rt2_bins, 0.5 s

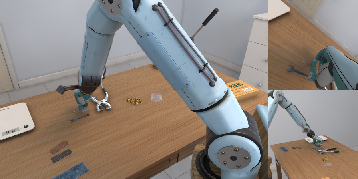R 783 -333 20, 0 0 -100, 67 -74 0, 0, tips 18 40 106, 20 51 108, 6 44 64, -10 42 58, -22 41 52. Camera 395 399 581, 18 -85 -50, -98 -21 0

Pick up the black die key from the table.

0 123 124 138 113 148 160 255 128 128 128 128 128 128 128 128 128 128 128 128 128 128 128
